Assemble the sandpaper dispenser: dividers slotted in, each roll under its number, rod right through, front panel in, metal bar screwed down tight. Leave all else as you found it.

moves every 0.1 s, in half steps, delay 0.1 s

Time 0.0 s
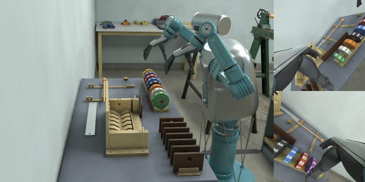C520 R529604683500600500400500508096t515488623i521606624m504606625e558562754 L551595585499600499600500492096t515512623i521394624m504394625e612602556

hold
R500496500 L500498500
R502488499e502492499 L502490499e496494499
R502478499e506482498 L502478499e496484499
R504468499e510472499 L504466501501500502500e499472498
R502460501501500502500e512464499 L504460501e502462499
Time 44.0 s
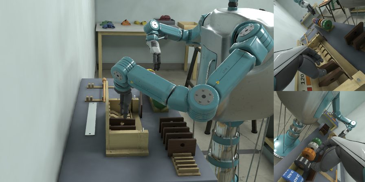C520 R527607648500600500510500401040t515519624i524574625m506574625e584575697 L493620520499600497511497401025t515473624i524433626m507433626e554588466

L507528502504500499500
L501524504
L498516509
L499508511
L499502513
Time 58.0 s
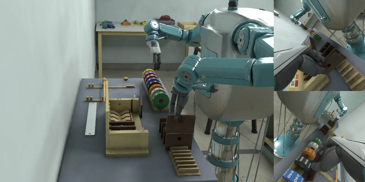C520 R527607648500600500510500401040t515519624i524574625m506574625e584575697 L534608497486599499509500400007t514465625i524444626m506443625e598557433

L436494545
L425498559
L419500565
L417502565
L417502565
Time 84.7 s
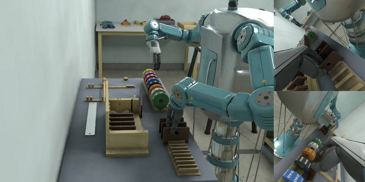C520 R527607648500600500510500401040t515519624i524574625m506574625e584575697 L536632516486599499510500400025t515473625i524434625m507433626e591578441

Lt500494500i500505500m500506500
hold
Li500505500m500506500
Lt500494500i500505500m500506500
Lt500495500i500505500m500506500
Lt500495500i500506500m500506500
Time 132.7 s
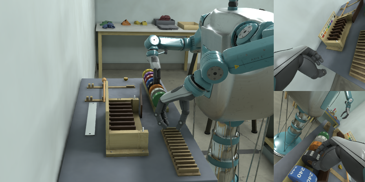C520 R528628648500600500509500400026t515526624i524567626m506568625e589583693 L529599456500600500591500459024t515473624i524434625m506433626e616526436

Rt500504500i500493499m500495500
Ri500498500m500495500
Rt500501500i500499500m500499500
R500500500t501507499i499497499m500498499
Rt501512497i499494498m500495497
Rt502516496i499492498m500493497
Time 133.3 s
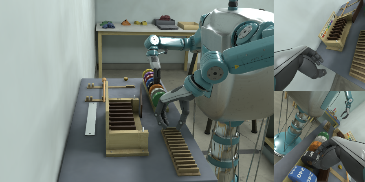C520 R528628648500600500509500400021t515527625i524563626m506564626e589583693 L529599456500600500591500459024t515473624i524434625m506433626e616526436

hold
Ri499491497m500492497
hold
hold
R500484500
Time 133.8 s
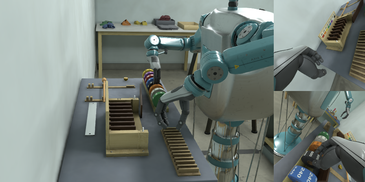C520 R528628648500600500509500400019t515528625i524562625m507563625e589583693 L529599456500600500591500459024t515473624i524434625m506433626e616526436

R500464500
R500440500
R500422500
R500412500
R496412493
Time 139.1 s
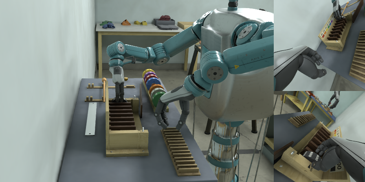C520 R483624576500600501507501400036t515521625i524572626m506572626e531589644 L529599456500600500591500459024t515473624i524434625m506433626e616526436

R500488500t500501500i499500500
R500470500
R511454509
R531446529
R554456549
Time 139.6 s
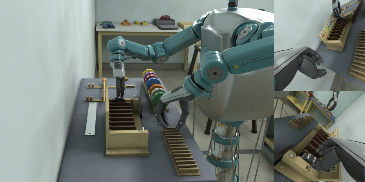C520 R486616578500600501507501400035t515522625i524572626m506572626e531587647 L529599456500600500591500459024t515473624i524434625m506433626e616526436

R573478564499498498500
R583496572
R584502574499498498500
R584502574
R586500573499498498500
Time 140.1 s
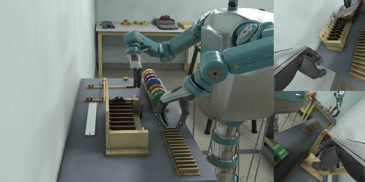C520 R506613597500600501508501400035t515522625i524572626m506572626e546590669 L529599456500600500591500459024t515473624i524434625m506433626e616526436

R586500573499496498500
R584502576
R579510571499498498500
R571524561
R552536543
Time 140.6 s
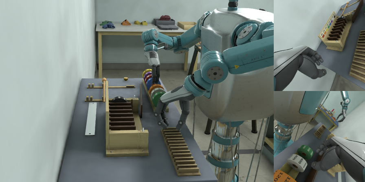C520 R528615615500600500510500400035t515522625i524572626m506572626e568581691 L529599456500600500591500459024t515473624i524434625m506433626e616526436

R527540523500498500500
R507530509
R501516502
hold
R500500500
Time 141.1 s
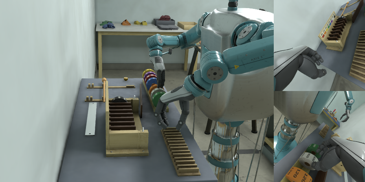C520 R531621618500600500511500401035t515522625i524572626m506572626e574579693 L529599456500600500591500459024t515473624i524434625m506433626e616526436

hold
R498502501
R500514500
R502526499
R502530501
R502526501
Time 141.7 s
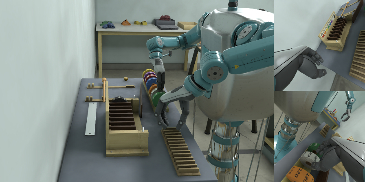C520 R531626619500600500510500401035t515522625i524572626m506572626e575580693 L529599456500600500591500459024t515473624i524434625m506433626e616526436

R500516500
hold
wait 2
Rt500506500i500494500m500494500
hold
Ri500494500m500494500
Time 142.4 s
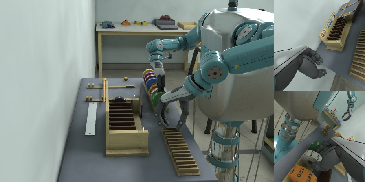C520 R531628619500600500510500401030t515524625i524569626m506569626e575581693 L529599456500600500591500459024t515473624i524434625m506433626e616526436

Rt500505500i500494500m500494500
Rt500505500i500494500m500494500
Rt500500499i500498500m500496500
Rt501506498i500497499m500497498
Rt501512497i499495498m500495497
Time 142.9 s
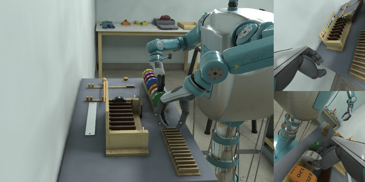C520 R531627618500600500510500401022t515527625i524563626m507563627e575581693 L529599456500600500591500459024t515473624i524434625m506433626e616526436

Rt501517496i499493498m499494497
hold
Ri499492498m499493497
Rm500492497
hold
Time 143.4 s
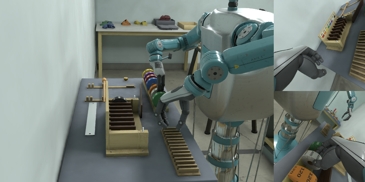C520 R531628619500600500510500401019t515529624i524563626m506563626e575581693 L529599456500600500591500459024t515473624i524434625m506433626e616526436

hold
R500486500
R500466500
R500442500
R500424500
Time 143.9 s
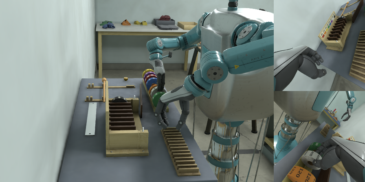C520 R531623619500600500510500401019t515529624i524563626m507563626e574578694 L529599456500600500591500459024t515473624i524434625m506433626e616526436

R500414500
R496412495499500498500
R479424477
R458442454
R438470435
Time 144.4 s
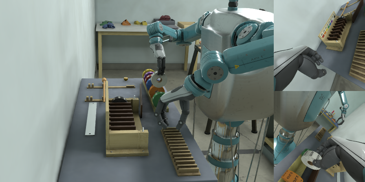C520 R528602615500600500510500401019t515529624i524563626m507563626e562578690 L529599456500600500591500459024t515473624i524434625m506433626e616526436

R428492423
R424502418
R424502416
R424502416
R422502418
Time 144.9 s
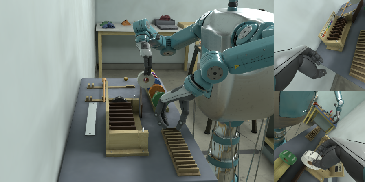C520 R509600595501600500511500401019t515529624i524563626m507563626e538584666 L529599456500600500591500459024t515473624i524434625m506433626e616526436

R422502418
R422504418
R428508423
R434512429
R450518448
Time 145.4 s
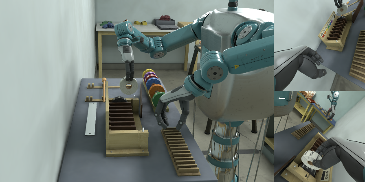C520 R490601573501600501511500401019t515529624i524563626m507563626e525580643 L529599456500600500591500459024t515473624i524434625m506433626e616526436

R468520468
R484514486
hold
hold
hold
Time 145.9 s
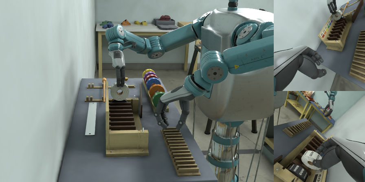C520 R484604567501600500511500401019t515529624i524563626m507563626e524579639 L529599456500600500591500459024t515473624i524434625m506433626e616526436

R500514500498502501500
R502526499
R502528499
R500526500
R500530500
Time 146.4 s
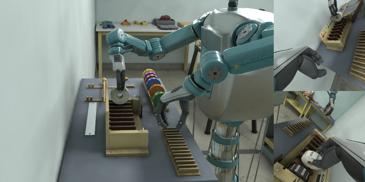C520 R484610567500600499510499400019t515529624i524563626m507563626e526582639 L529599456500600500591500459024t515473624i524434625m506433626e616526436

R500534500
R500540500
R500542500
R500542500
R500540500
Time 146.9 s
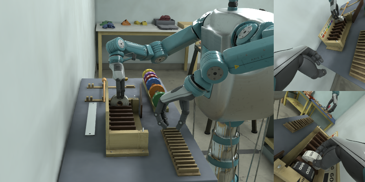C520 R484620567501600499510499400019t515529624i524563626m507563626e528586639 L529599456500600500591500459024t515473624i524434625m506433626e616526436

R500532500
R500522500
R500510500
hold
R500502500
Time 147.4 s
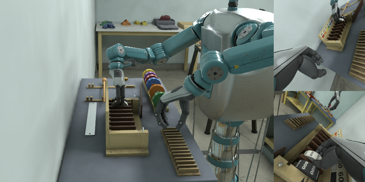C520 R484625567500600499510499400019t515529624i524563625m506563626e529588638 L529599456500600500591500459024t515473624i524434625m506433626e616526436

Rt502515496i499492497m499493497
hold
Rt501508498i499496499m500496499
R500500500t499500500i500500501m501500500
R499498498t500499500i500501500m500501500
R501496496t500498500i500501500m500502500
R501496496t500498500i500502500m500502500
R499496498t500498500i500503500m500503500
Rt500493500i500508500m500507500
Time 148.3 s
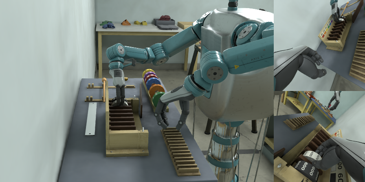C520 R484624566500600499510499400025t515526625i524566626m507566626e529588638 L529599456500600500591500459024t515473624i524434625m506433626e616526436

Rt500494499i500507499m500506499
Rt500496500
Ri500501500
R501498502t500497500
R501480502
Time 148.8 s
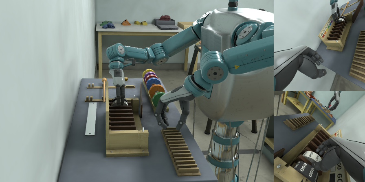C520 R484624566500600499510499400035t515522624i524572626m507572625e529588638 L529599456500600500591500459024t515473624i524434625m506433626e616526436

R502462506
R508448527
R517448553t501501500
R525466578
R529488596
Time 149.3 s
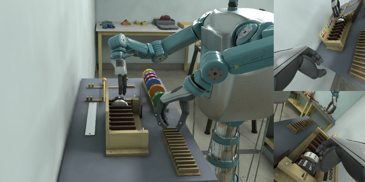C520 R487613576500600499510499400037t515520624i524572626m507572625e530586648 L529599456500600500591500459024t515473624i524434625m506433626e616526436

R534500603
R534500605
R532500605
R532500605
R532502603
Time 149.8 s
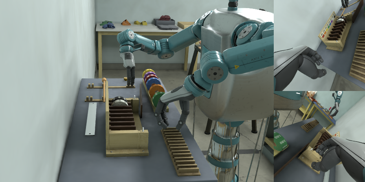C520 R496613604500600499509499400036t515521624i524572626m507572625e543586670 L529599456500600500591500459024t515473624i524434625m506433626e616526436

R532502603
R532500603
R534500605
R534500603
R532500603
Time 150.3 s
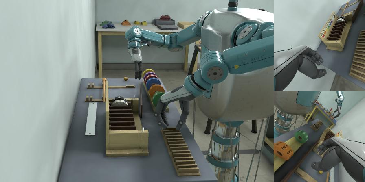C520 R504613632500600499510499400036t515521624i524572626m507572625e560578689 L529599456500600500591500459024t515473624i524434625m506433626e616526436

R532500605
R532500605
R532500603
R534502605
R534502605e537394529
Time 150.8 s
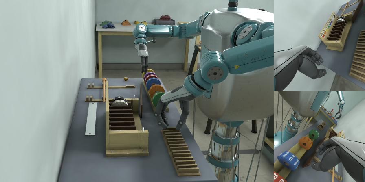C520 R513613660500600499509499400036t515521624i524572626m507572625e575561700 L529599456500600500591500459024t515473624i524434625m506433626e616526436

R533500601502498499500e518364518
R531500601
R532502603
R529514594
R525530578
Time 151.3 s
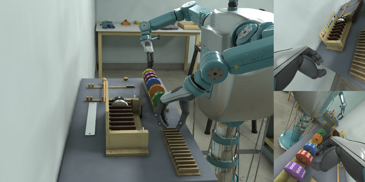C520 R521614687500600499510499401036t515521624i524572626m507572625e578537702 L529599456500600500591500459024t515473624i524434625m506433626e616526436

R516538548
R507538519
R501524502
hold
hold
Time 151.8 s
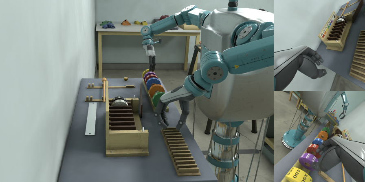C520 R523621693500600500510500401036t515521624i524572626m507572625e578543702 L529599456500600500591500459024t515473624i524434625m506433626e616526436

hold
R501514502
R502528501
R502532501
R501526502
R500516500
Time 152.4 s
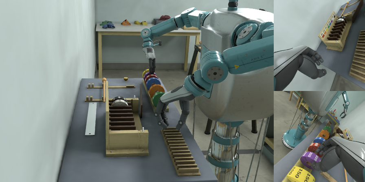C520 R524626693500600500510500401036t515521624i524572626m507572625e578549702 L529599456500600500591500459024t515473624i524434625m506433626e616526436

hold
hold
hold
Rt500504500i500493499m500495500
hold
hold
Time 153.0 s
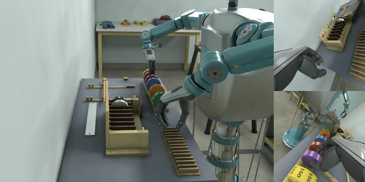C520 R523628693500600500510500401032t516523624i524569625m507570625e578549702 L529599456500600500591500459024t515473624i524434625m506433626e616526436

Rt500503500i500496500m500495500
Rt499503500i500496500
Rm500495500
Rt500503500i500501500m500495500
Rt500499500i500501500m500495500
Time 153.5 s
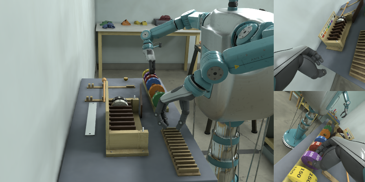C520 R524628693500600500510500401022t515526624i524563625m507564625e578549702 L529599456500600500591500459024t515473624i524434625m506433626e616526436

Rt500503500i499498500m500499500
Rt501509498i499495499m499497498
Rt501516496i499493498m499496497
Rm499494497
Ri499493498m500493497
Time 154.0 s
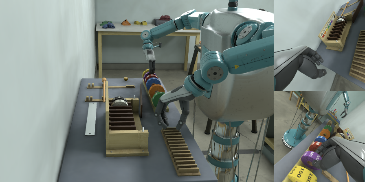C520 R524628693500600500510500401020t515528624i524562625m506563625e578549702 L529599456500600500591500459024t515473624i524434625m506433626e616526436

hold
hold
hold
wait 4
R498484501
R498466501e503468503
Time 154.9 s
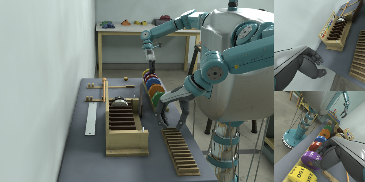C520 R523627693500600500510500401020t515528624i524562625m507562625e578548702 L529599456500600500591500459024t515473624i524434625m506433626e616526436

R500442500e509456502 Le502500499
R502424499e515448500
R502412499e518448499
R498412494500500500500
R490422472
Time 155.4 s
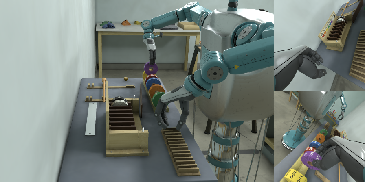C520 R523607693500600500510500401020t515528624i524562625m507562625e581535702 L529599456500600500591500459024t515473624i524434625m506433626e616526436

R483444440
R476468415
R471490400
R469500392
R469502392
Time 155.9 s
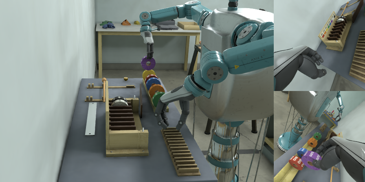C520 R517599671500600501510501401020t515528624i524562625m507562625e579539702 L529599456500600500591500459024t515473624i524434625m506433626e616526436

R469502392
R469500392
R467500391
R467500391
R469500392
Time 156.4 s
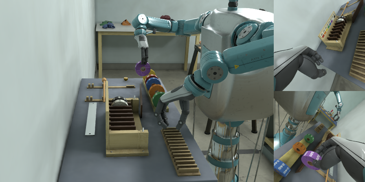C520 R509600642500600500510500401020t515528624i524562625m507562625e564566696 L529599456500600500591500459024t515473624i524434625m506433626e616526436

R469500392
R469500392
R469500392
R469502392
R469502392t500514496
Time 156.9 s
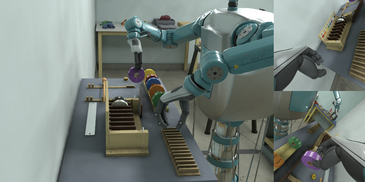C520 R501600613500600500510500401020t515528624i524562625m507562625e545577679 L529599456500600500591500459024t515473624i524434625m506433626e616526436

R470500394
R472500394
R471500392
R469500392
R469500392
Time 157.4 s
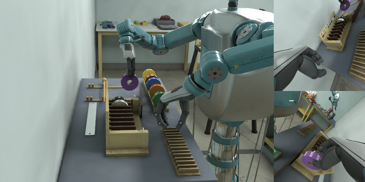C520 R493600584500600500510500401019t515528624i524562625m507562625e530580657 L529599456500600500591500459024t515473624i524434625m506433626e616526436

R470502394
R471506398
R474510408
R481516433
R488518458
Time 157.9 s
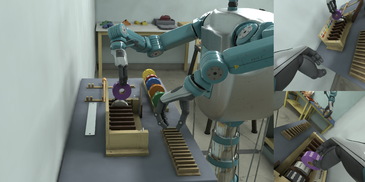C520 R486603559500600501511500401019t515528624i524562625m507562625e522577635 L529599456500600500591500459024t515473624i524434625m506433626e616526436

R493512481
hold
hold
hold
hold
R502512499498502501500
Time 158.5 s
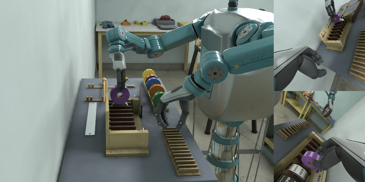C520 R485604557500600500510500401019t515528624i524562625m507562625e522577633 L529599456500600500591500459024t515473624i524434625m506433626e616526436

R504526499498504501500
R504530499
R502526499500502500500
R500528500
R500534500
